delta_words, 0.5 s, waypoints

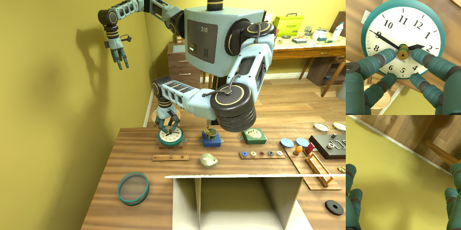R -317 326 879, 0 100 0, 49 0 -87, 112, tips 19 -66 131, 19 66 131, -19 66 131, -19 -66 131. L -55 518 537, 0 100 0, -88 0 -48, 19, tips 19 18 131, 19 -17 131, -19 -17 131, -19 17 131. Base. Camera 1444, -4 64 77, 100 6 0

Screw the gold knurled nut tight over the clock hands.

R right 0 tipaway 0 L left 9 near 20 ccw 74 close 6t500496501i500505500m500505500r500495500 B500500500
